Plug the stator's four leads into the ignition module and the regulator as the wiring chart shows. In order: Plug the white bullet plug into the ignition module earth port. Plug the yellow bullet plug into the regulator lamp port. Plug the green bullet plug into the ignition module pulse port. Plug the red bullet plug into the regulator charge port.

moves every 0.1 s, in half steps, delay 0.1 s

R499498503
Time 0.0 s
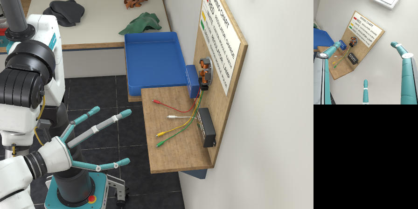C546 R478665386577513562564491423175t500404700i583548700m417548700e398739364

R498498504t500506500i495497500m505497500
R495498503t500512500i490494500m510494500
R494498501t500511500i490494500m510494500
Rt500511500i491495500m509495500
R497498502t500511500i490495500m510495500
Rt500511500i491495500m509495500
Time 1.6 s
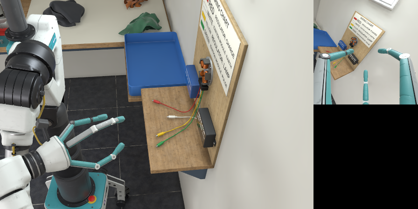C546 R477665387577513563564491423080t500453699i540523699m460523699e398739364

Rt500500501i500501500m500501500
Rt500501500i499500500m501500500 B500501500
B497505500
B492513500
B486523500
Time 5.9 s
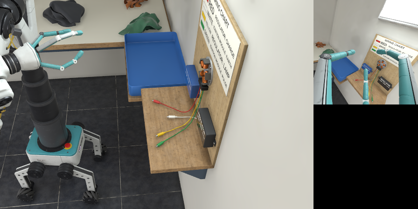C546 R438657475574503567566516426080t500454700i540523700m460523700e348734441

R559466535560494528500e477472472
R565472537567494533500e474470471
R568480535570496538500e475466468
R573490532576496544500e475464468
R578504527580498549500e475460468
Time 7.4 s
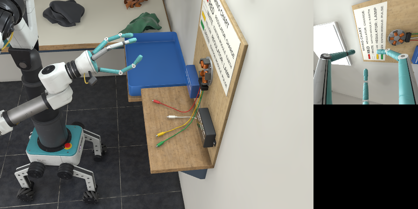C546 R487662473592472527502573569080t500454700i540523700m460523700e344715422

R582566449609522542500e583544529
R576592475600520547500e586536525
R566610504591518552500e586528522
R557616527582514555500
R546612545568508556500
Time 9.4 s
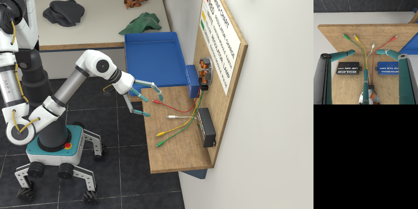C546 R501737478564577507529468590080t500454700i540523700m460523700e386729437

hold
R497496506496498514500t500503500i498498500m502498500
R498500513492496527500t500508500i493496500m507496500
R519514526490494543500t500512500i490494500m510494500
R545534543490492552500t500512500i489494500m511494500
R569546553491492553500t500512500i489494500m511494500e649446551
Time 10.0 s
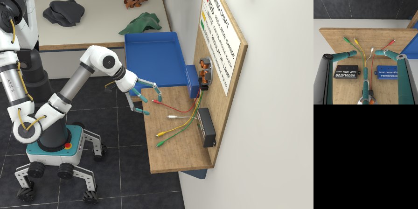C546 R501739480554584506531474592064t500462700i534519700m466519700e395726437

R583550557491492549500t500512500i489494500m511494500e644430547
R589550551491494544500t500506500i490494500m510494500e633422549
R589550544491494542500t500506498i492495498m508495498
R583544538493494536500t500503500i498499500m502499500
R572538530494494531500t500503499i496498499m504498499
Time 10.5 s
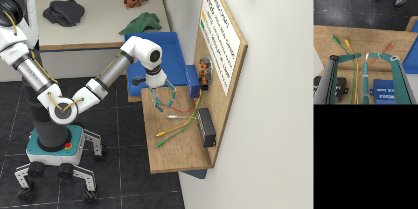C546 R516751490519598502532492594028t500478699i517510699m483510699e426713449

R555526520496496525500t500510497i486492495m514492495
R539516512496498518500t500501500i498499500m502499500
R522508506t500497502i505503502m495503502
R509502504499500503500
hold
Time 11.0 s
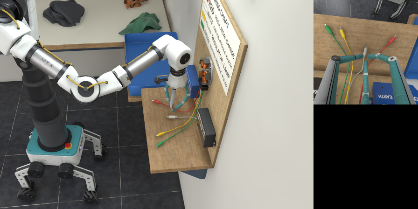C546 R527757494500600500530500595019t500482699i513507698m487507698e441704464

hold
hold
R495516503500498500500
R492534502500496500500
R492552502500494500500
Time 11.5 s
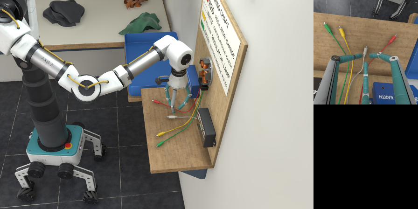C546 R527759494500600500530500596024t500481700i516509699m484509699e441704465

R494558501
R497552502500496500500
R497538502
R497524502
R497514502
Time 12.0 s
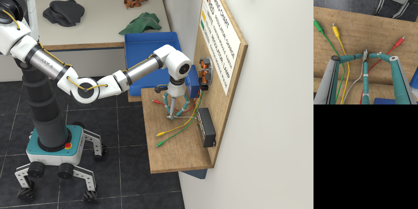C546 R526770494500600500527500596024t500481700i516509699m484509699e439707465

hold
hold
R498504501t500502500i498499500m502499500
Rt500505500i496498500m503498500
hold
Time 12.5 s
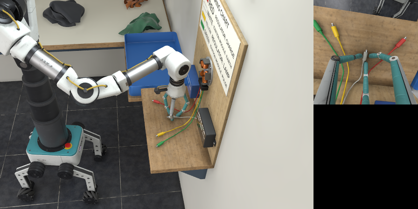C546 R526770494500600500527500596023t500482699i515509699m485509699e439708466

Rt500505500i497498500m503498500
Rt500505500i497498500m503498500
Rt500501500i497498500m504498500
Ri501500500m504497500
Rm504497500
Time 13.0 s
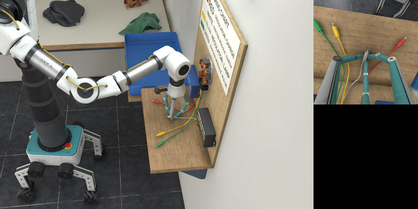C546 R526770493500600500527500596015t500485700i511507699m489507699e439708466

Rm504497500
Rm504497500
Rm505497500
Rt500508497i491495497m509495496
Rt500517494i481489492m519489491
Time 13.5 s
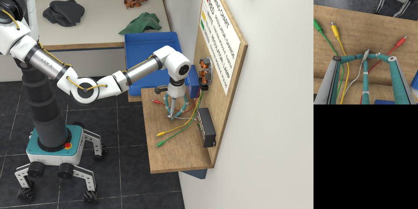C546 R527770494501600500527500596015t500484700i513507699m490505700e439708466

Rt500523491i474485488m527485486
R495500503i481485490m523483488
R496492505i484485491
R493484504i484484491m521482488
R482470501t500518494i488487494m516484491
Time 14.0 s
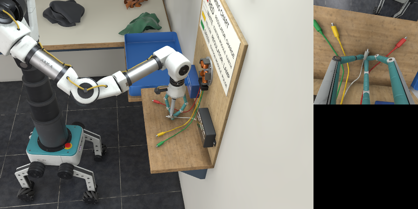C546 R526771494500600500527500596006t500487698i505506697m495505698e439708466

R468456500499502498500t500514496i492489496m512486494
R450444505500512496500t500516495m512486493
R444438511501528490500i492489495m511486493e467512450
R449448515504552479500t500517494m511486493e454520443
R462462515509572467500t500519493i490487494m513484492e441536448
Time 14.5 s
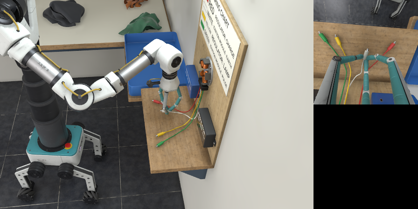C546 R519761495504600500536499593006t500486699i506505697m495504698e435710460

R472478516518584458500t500521492i488485493m516482490
R479484516523586452500t500520493i491487495m513484492
R482486517530584451500t500518493i492488495m511484492
R485486518535582452500t500520492i490486494m513483491
R489488518542582456500t500523491i487485493m516481490
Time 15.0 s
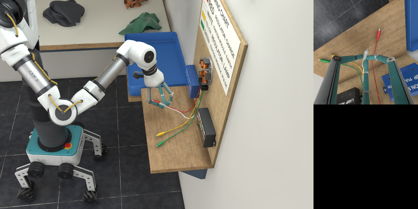C546 R516756498536593502577469556006t500485699i506504697m495504698e419722452

R493490520546582460500t500524491i486484492m517480489
R500490521551582469500t500523491
R505490520556582477500i487484492m516480489
R510488522559582490500
R515490522558582501500
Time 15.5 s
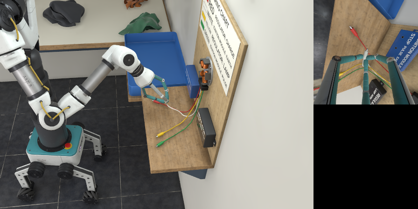C546 R518753502560580504579441481006t500485699i506504697m496503698e402739465

R521488520556582514500t500517494i497490497m507485494
R525490520554582522500
R529486518550582531500
R533486518547582538500t500520493i496489497
R537486516542584541500
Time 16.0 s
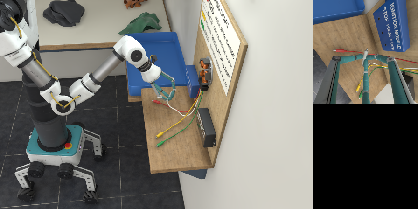C546 R522752505551586503558469425006t500485699i507503697m495503698e409741485

R538488515536584539500t500522492i494487496m510483493
R536488514529578534500t500524491i491485494m512481491e579434570
R529490511524568526500i488484493m514480490
R523492508516554516500t500517494i497489497m507486495
R516494505511540507500
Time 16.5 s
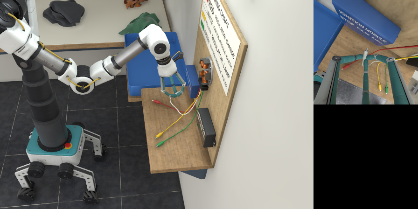C546 R529751508529596504510501401006t500485699i507503697m496503698e428728504

R509494504506524503500t500518494
Rt500521493
hold
hold
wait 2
R504496502500508500500
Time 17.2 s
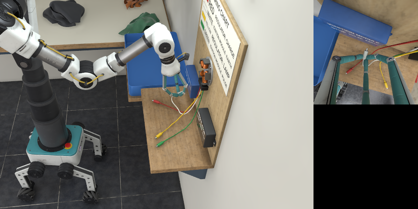C546 R531750508527596504496505400006t500485699i507503698m496503698e431725508

R511494503502514499500
R516492505502514499500
R516494505
R514496504
R511498503
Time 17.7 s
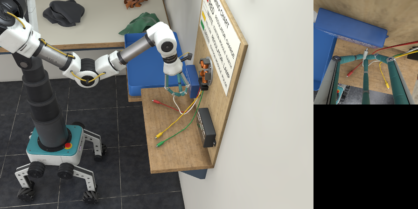C546 R533750508528596503489506401006t500485699i507503698m496503698e433723509

R506496503
R505496504
R504492502
R504488502t500522492i494487496m510483493
R504484502t500524490i491485494m512481491
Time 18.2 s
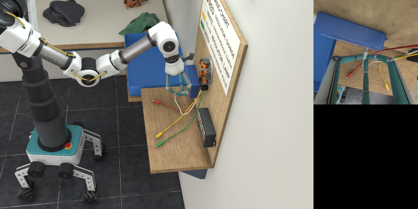C546 R535749508527596502489506401007t500485699i507503698m495504698e434722509

R505482504i489484493m515480489
R505484504i490484493
R505484504m514479490
hold
hold
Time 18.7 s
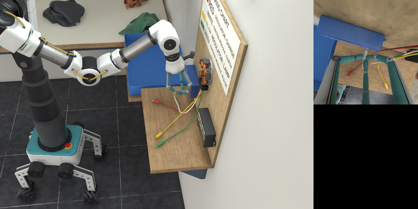C546 R535748508527596502489505401006t500485699i506503697m495503698e435720509

R504492502i492485494m513479490
hold
hold
R508494502
R513494502t500525490i493484494
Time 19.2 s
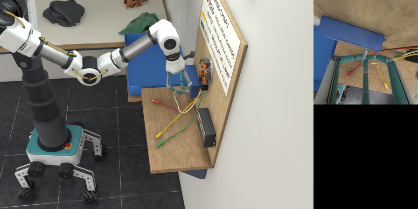C546 R535747508527596502489505401006t500484699i506503697m495502698e435720509

R517494502
R519492501
R522492502
R522494502
Rt499526490i495484495m515480491
